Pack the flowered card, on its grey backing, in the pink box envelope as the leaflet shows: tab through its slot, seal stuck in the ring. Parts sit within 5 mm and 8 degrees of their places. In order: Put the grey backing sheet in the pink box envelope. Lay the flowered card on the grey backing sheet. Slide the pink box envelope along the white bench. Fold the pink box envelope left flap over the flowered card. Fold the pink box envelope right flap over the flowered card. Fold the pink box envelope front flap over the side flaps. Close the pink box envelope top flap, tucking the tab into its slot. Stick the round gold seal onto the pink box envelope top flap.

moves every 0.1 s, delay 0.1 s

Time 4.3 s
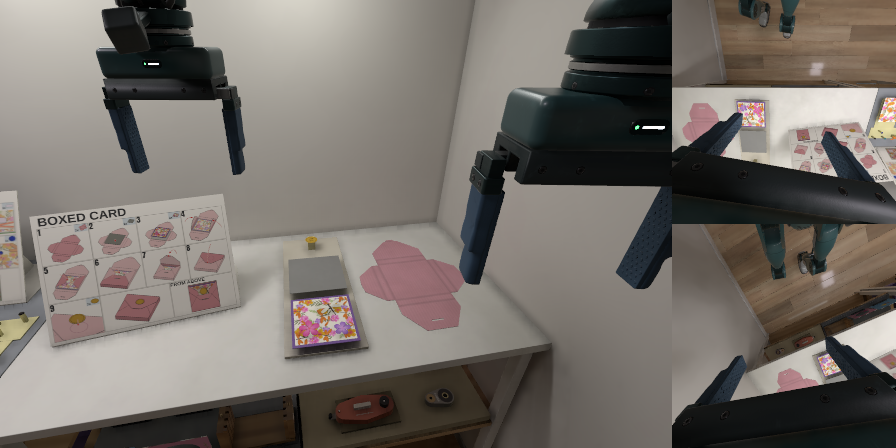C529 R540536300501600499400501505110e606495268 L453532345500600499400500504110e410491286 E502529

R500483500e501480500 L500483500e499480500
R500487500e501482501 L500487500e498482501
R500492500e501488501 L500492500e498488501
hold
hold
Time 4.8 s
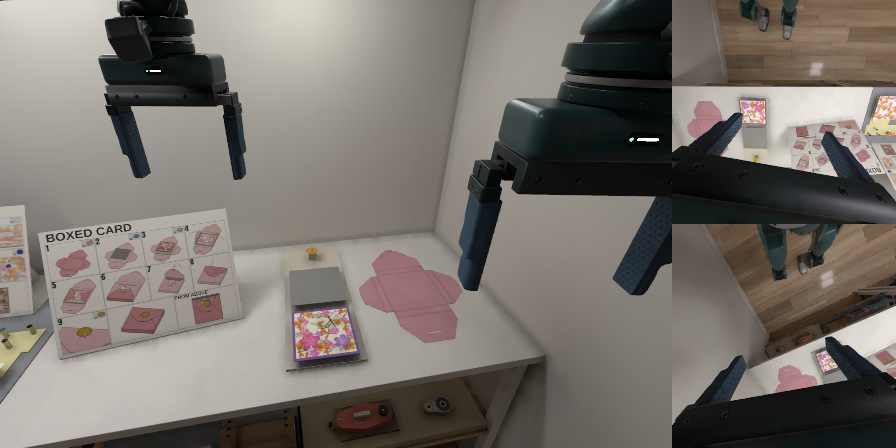C529 R540538300501600499400501505110e606496269 L453533345500600500400500504110e409491286 E502529

hold
hold
hold
L500500500
L502502502500500499500
L505505504500499497500
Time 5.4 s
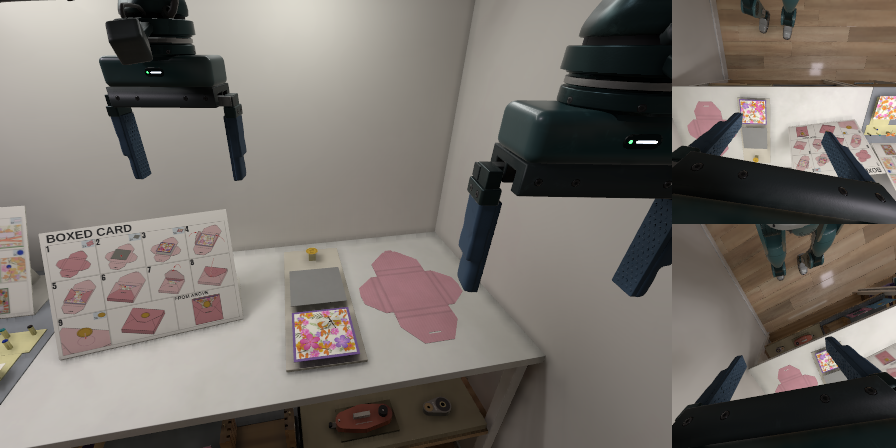C529 R540538300501600499400501505110e606496269 L454534345500600499400500504110e409491286 E502529

L509508507501498495500
L513510509501497493500
L517513511501497491500
L520516514501496490500
L522518516501494488500e501510509
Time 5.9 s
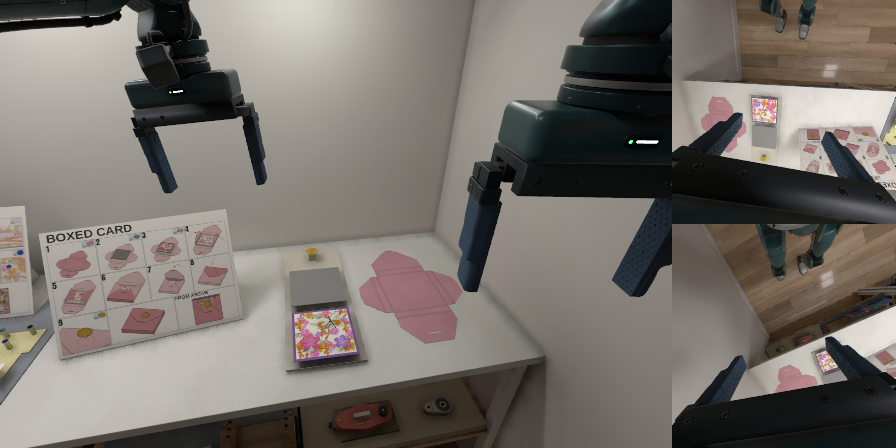C529 R540538300501600499400501505110e606496269 L460539349512599501401512500110e409494289 E502529

L526520518501493486500e502511510
L528521519501492484500e500515511
L530522521500490482500e499518513
L531522523500488481500e499520513
L532523525499486480500e499522514
